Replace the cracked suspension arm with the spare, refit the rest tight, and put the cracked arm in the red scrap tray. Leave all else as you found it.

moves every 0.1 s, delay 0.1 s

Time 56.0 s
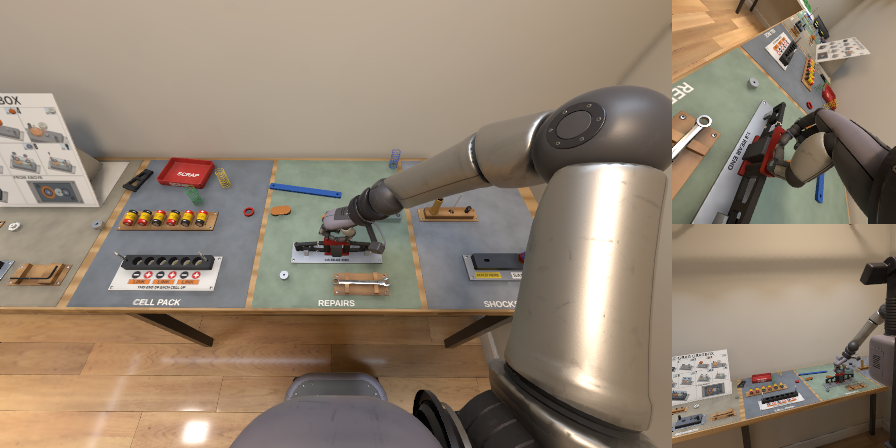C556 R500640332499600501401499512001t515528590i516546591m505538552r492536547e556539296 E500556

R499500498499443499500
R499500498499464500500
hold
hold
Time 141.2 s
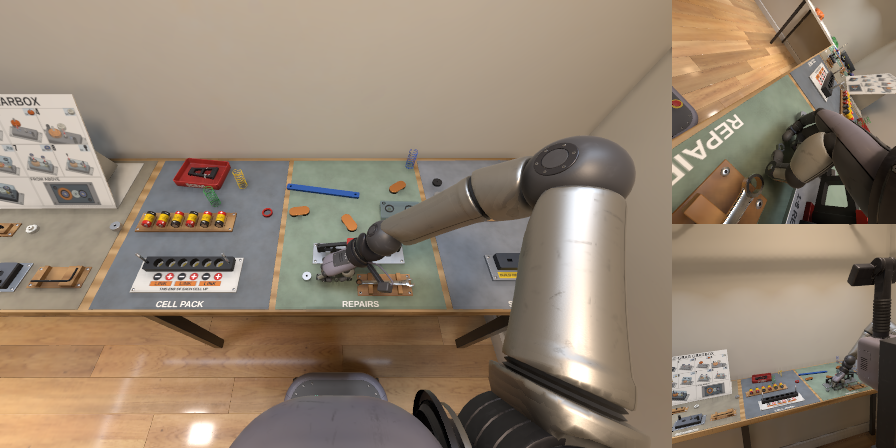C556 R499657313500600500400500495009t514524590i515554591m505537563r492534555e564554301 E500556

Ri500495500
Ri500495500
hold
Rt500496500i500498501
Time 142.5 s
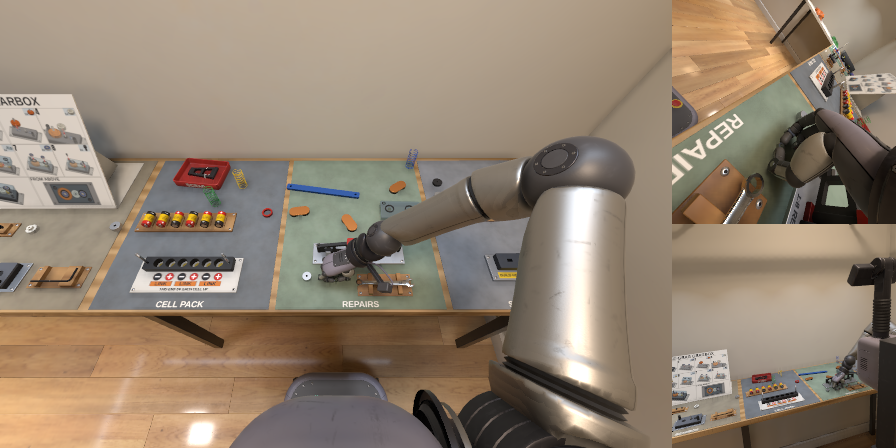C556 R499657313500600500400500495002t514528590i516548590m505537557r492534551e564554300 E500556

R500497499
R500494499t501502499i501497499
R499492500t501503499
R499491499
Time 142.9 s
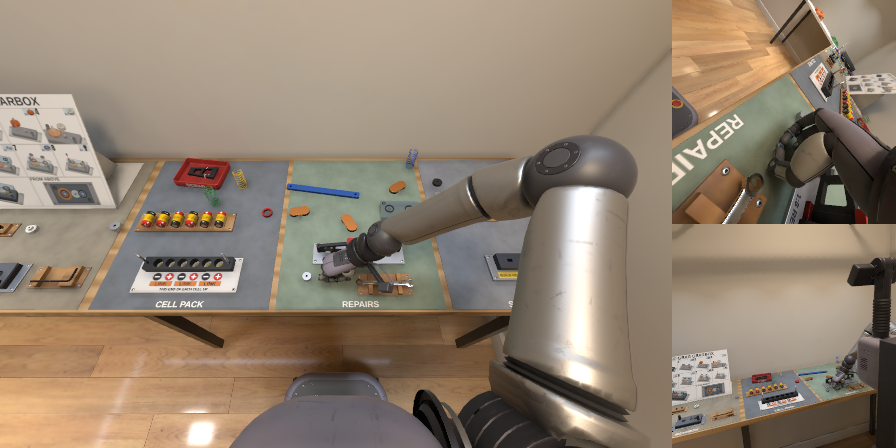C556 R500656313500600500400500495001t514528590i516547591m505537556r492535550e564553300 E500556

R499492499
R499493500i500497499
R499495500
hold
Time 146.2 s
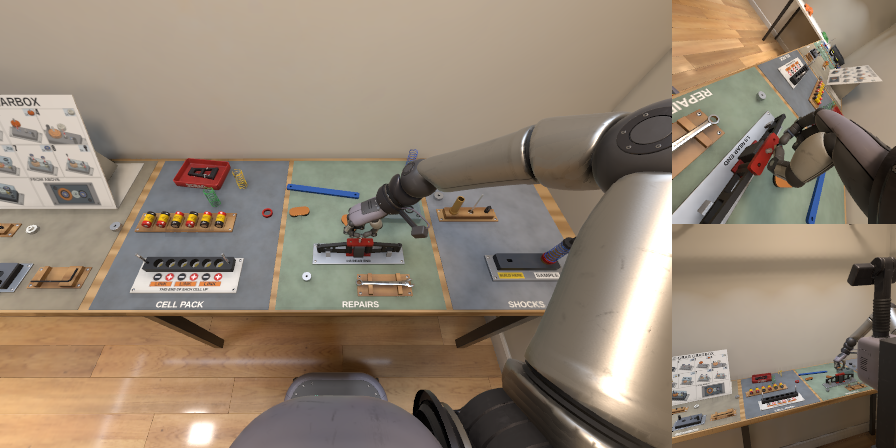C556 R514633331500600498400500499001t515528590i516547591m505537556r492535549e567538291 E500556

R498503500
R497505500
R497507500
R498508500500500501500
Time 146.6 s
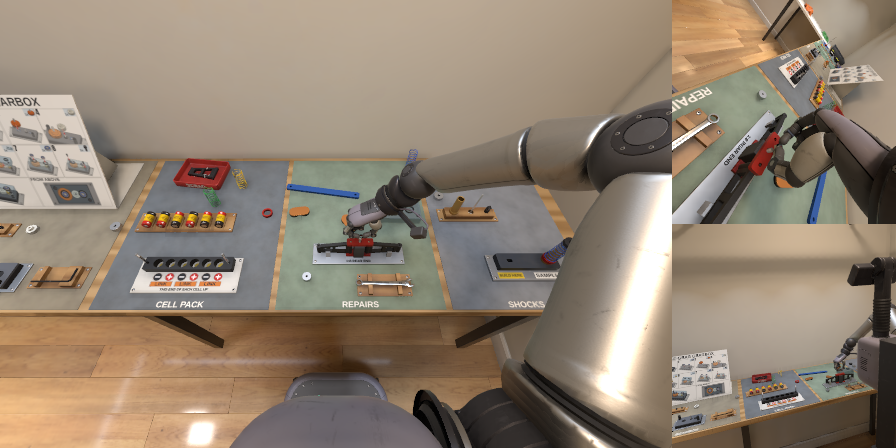C556 R514635331500600498400500499001t515528590i516547591m505537556r492535549e567538292 E500556

R498507499
R499506499
R499504499
R499503500t500503500i501496498
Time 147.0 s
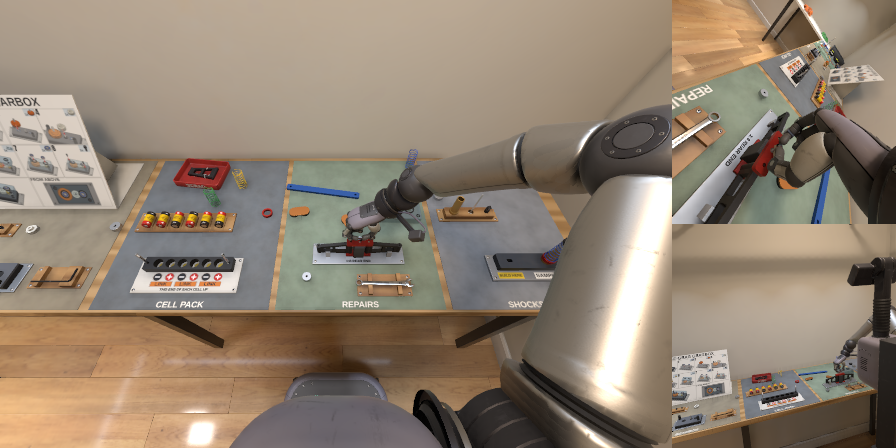C556 R513637331499600498400499499001t515528590i516547591m505537556r492535549e567541293 E500556

R499502500
hold
hold
hold
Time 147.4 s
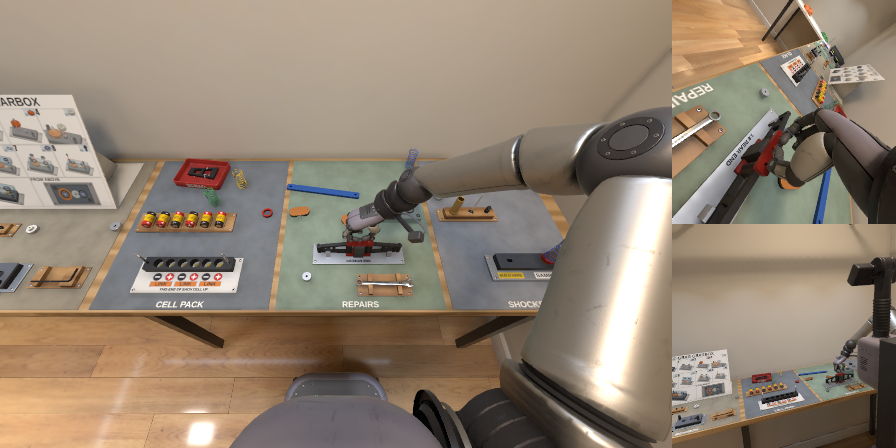C556 R513638331499600498400499499001t515528591i516546591m505537556r492535549e567541293 E500556

hold
R499501499501500500500
R498502499502500500500
R498503499
R499502499501504500500
R498502500500522500500
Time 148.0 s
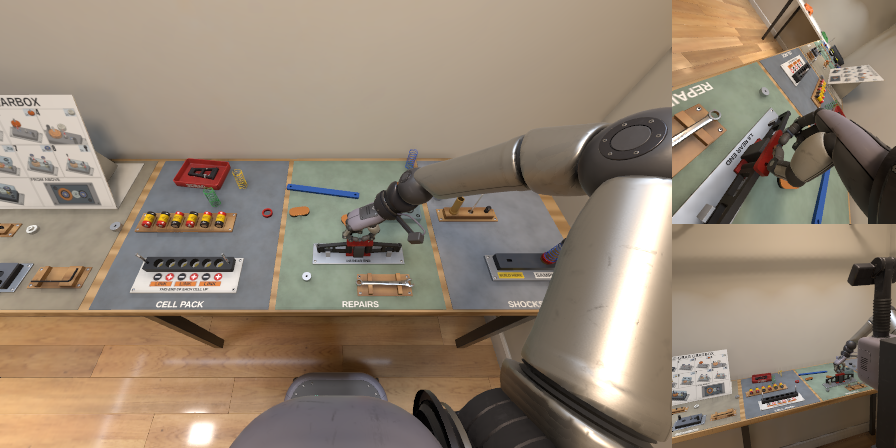C556 R513638331499600500400499499001t515528591i516546591m505537556r492535549e568541293 E500556

R499502500500543500500
R499502501500559500500
R500502500499566500500
R500502500499568500500e503499497
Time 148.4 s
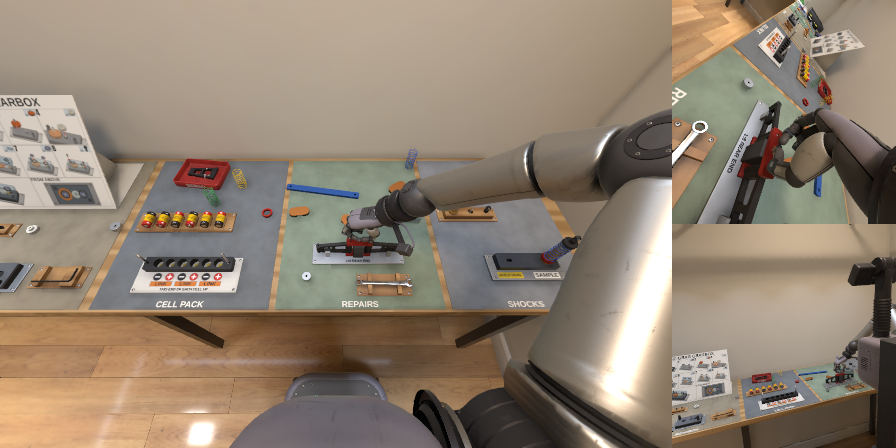C556 R513638332499600501407499536002t514527590i516546591m505537556r492535549e570539291 E500556

R500502500499568500500
R501502500499568499500e489507511
R501502500499568499500t501505498i499499500
R501502499499569499500
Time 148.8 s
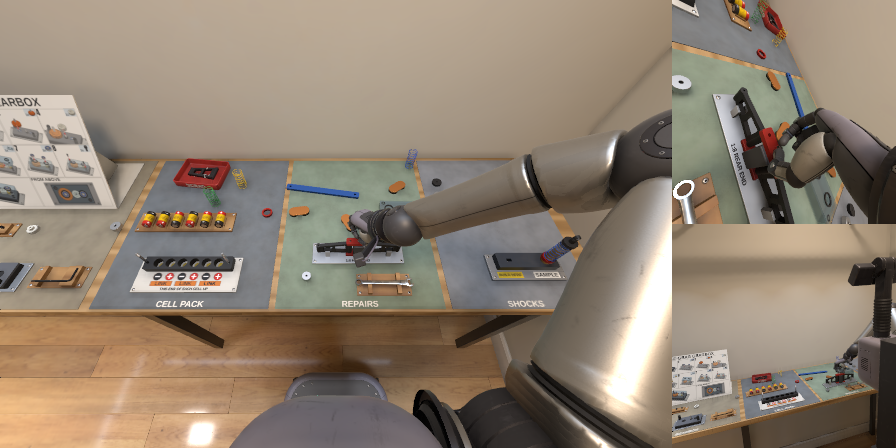C556 R513638332499600500459499591000t513527590i517543590m505537556r492535549e569538291 E500556

R501502499500569499500
R501502499500569499500t502504499
R501501499500568499500
R500501498500568500500e467520517
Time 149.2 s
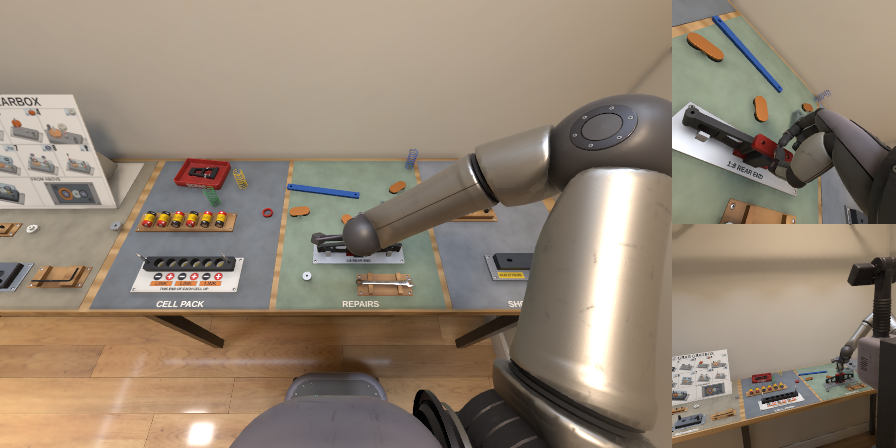C556 R514638332499600500536500593000t513528590i516543590m505537556r492535549e558541297 E500556

R500502498500568500500
R500502498499569500500
R499502498499569500500
R499502497499569500500
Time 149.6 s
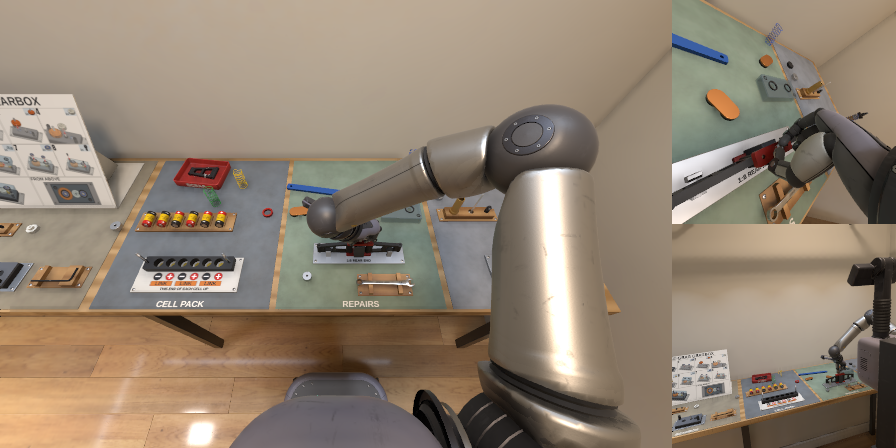C556 R515638331499600501591501541000t514528590i516543590m505537556r492535549e548547302 E500556

R499501497499568500500
R499501497499568499500
R498501498499569500500
R498501498499569500500
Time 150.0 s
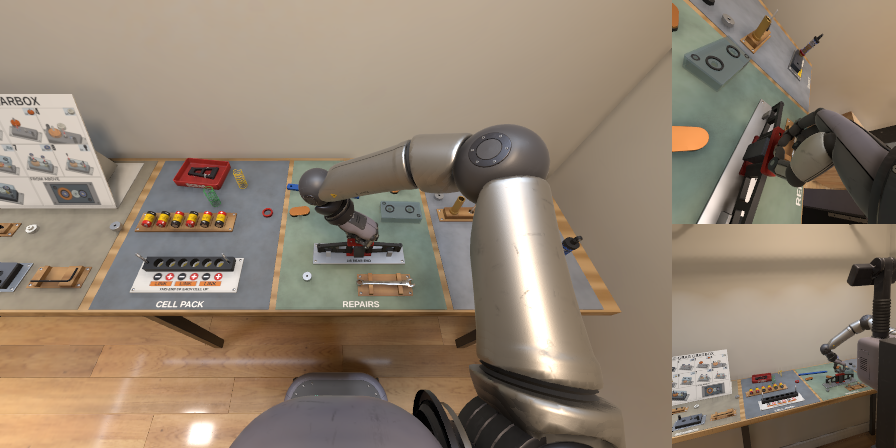C556 R515638331499600501593501464000t514529590i516543589m505537556r492535549e545554305 E500556

R499501498499569500500
R499501498499568500500
R499501498499569500500
R499501498499569500500
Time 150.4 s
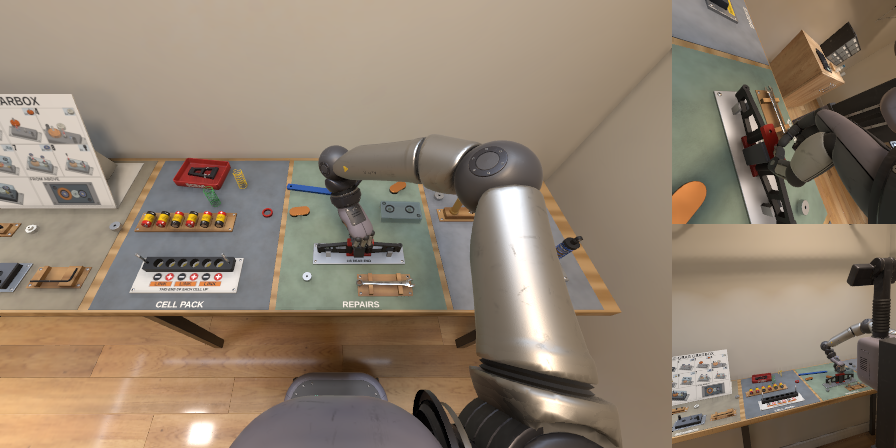C556 R514638330499600501541501409000t514529590i516542589m505537556r492535549e549560306 E500556

R499501499499569500500
R499501499499569500500e550506485
R498501499499569500500e556510480
R498501499499569501500
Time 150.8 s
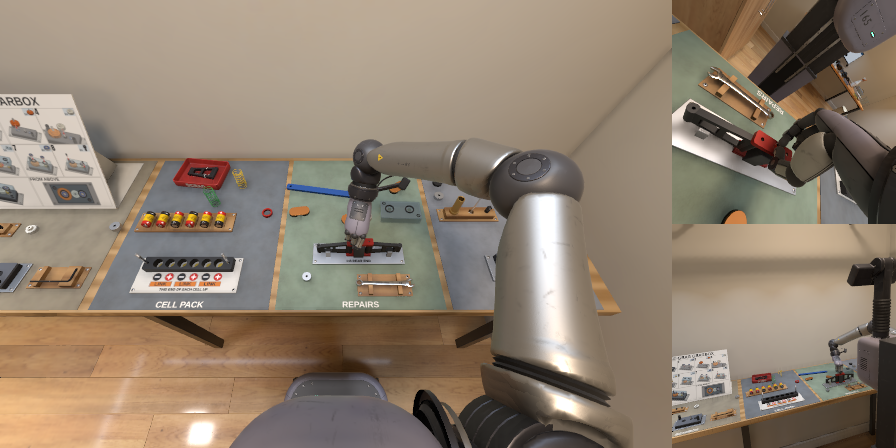C556 R514638331500600501464501407000t514529590i516542589m505537556r492535549e561561303 E500556

R498501499499569501500
R498501499499569501500
R498501499499565501500
R498500499499547501500
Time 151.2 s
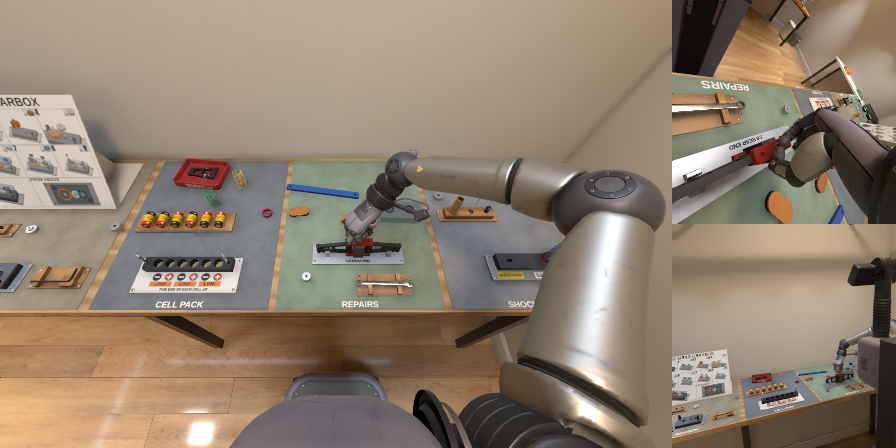C556 R513638331500600501409501459000t514529590i516542589m505537556r492535549e578561295 E500556

R498500499500526501500
hold
Rt501504499i500500501
hold
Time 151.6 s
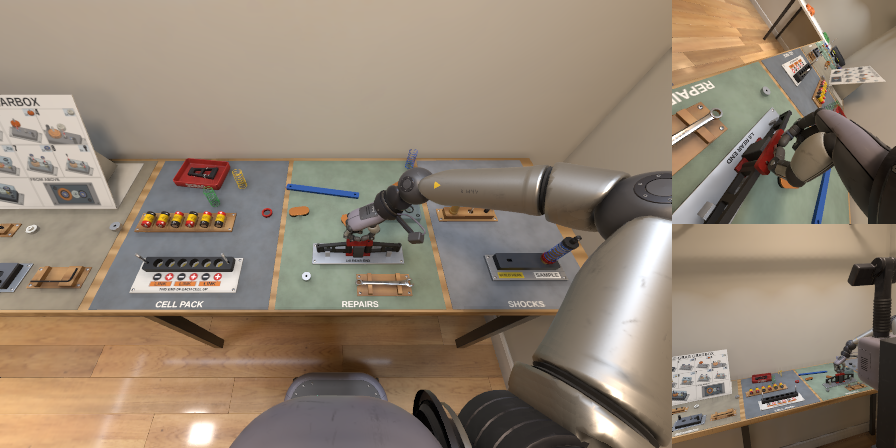C556 R513638331500600500400500499000t514529590i516542589m505537556r492535549e582556290 E500556

hold
R498501499t501503499i500502501
Rt500500499i499506502m500500502r500500503
Rt500497500i498510502m500500504r500499505
R499501499500496500500t500496500i498511502r500499505
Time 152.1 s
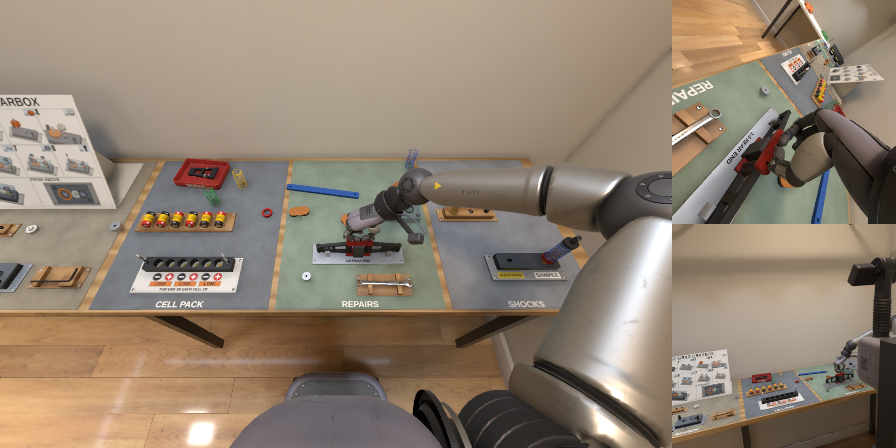C556 R513638331499600500400499500000t514529590i516544590m505537557r492535551e582556290 E500556

R499501499500477500500t500496501i498510502m500500502r500499504
R499500500500456500500i499505501m500500502r500500502
R499500499500440500500i500501500m500500502
R498500499500433500500m500500503
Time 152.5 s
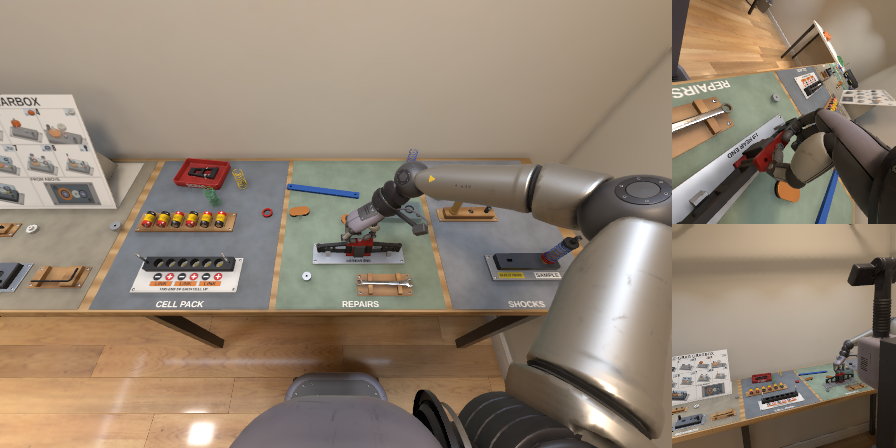C556 R514639331500600500405500470009t514525591i514555592m505537560r492534556e581560293 E500556

R498499498500430500500
R498499498500429500500
R499498497500430500500t500501500
R499499497500430500500
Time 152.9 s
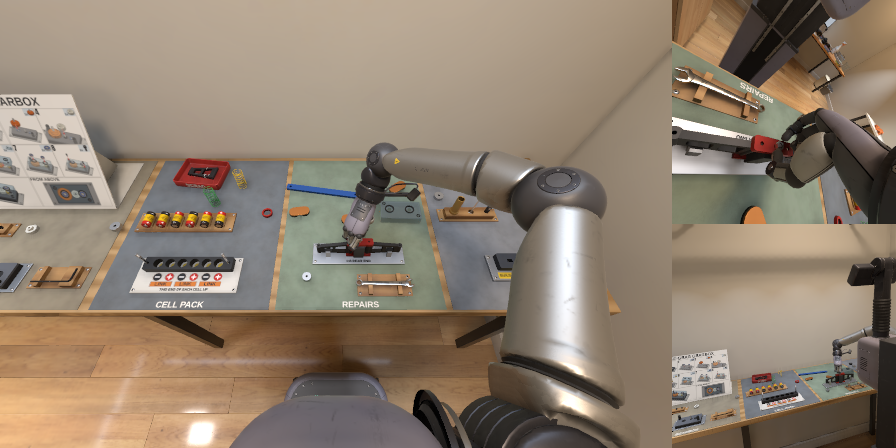C556 R513639331499600501456500410009t514524591i515554592m505537562r492534556e567565301 E500556

R500499498500430500500
R500499498500430499500
R500499499500430499500
R500499499500430499500
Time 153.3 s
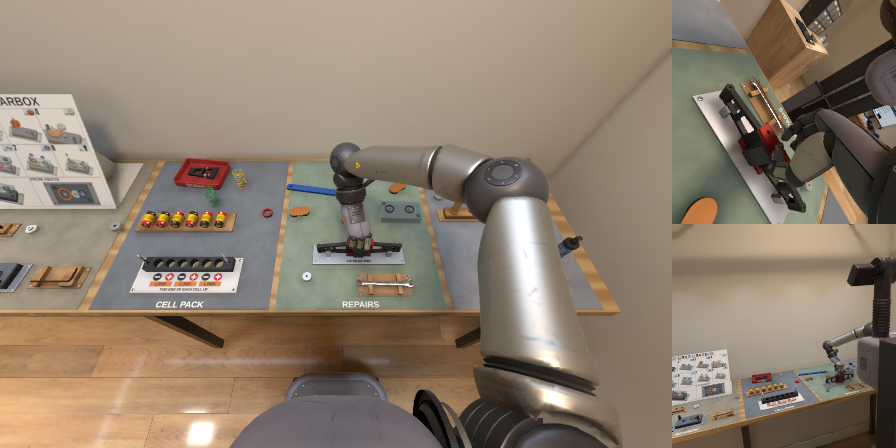C556 R514639330499600500534501406008t514525591i515554592m505537562r492534556e554566306 E500556

R501499499500430499500
R501499499500430499500
R501499499500430500500
R500499499500430500500
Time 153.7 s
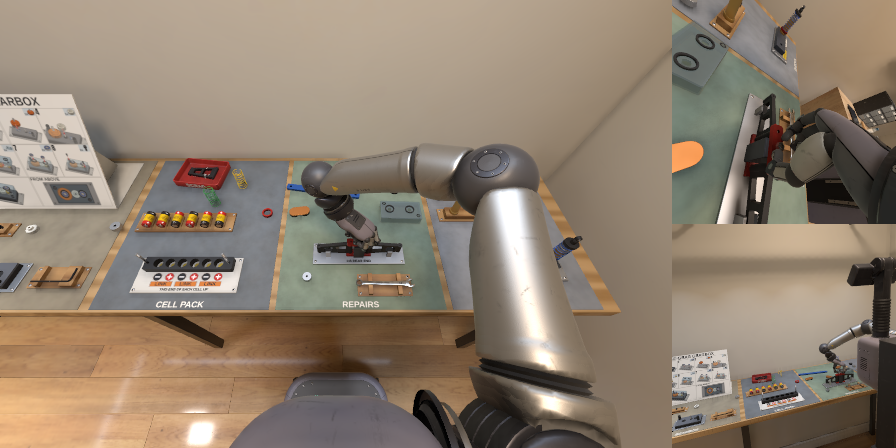C556 R514639330500600500592500461008t514525591i515554592m505537562r492534556e548561306 E500556

R500499500500430500500
R500499500500430500500
R500499500500430500500
R500499500500430500500
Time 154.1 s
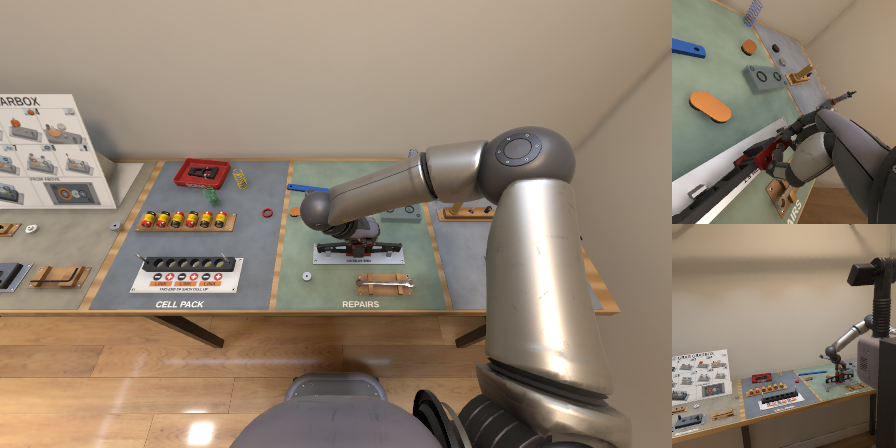C556 R515639331499600500592501540008t514525591i515554592m505537562r492534556e551553304 E500556

R499499500501430500500
R499499500501430500500
R498499500501430500500
R498499499500430500500
